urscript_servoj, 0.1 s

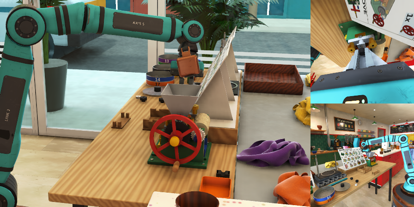R joints -22 9 90 -19 90 118, 695 183 963, -3 -36 -93, 100 -7 0, 17. Base. Camera 775 -1351 1414, -11 95 -30, 99 12 1
servoj([-0.3922, 0.1615, 1.5728, -0.3322, 1.5760, 2.0617])
rq_move(216)
set_base([0.000, 0.000, 0.0000])

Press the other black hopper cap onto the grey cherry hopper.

servoj([-0.3915, 0.1606, 1.5744, -0.3323, 1.5751, 2.0613])
rq_move(255)
set_base([0.000, 0.000, -0.0003])
